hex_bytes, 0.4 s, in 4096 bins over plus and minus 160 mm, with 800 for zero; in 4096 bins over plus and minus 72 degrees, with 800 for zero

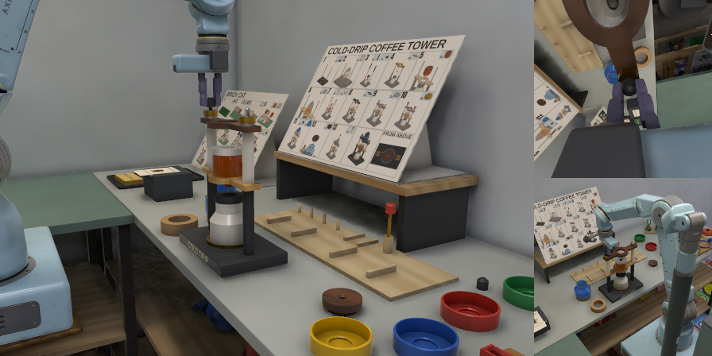R -106 51 969, 0 100 0, -90 0 -43, 16. Camera 1146, 0 21 98, 100 0 0

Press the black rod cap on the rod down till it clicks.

7FA7EF801800800800915
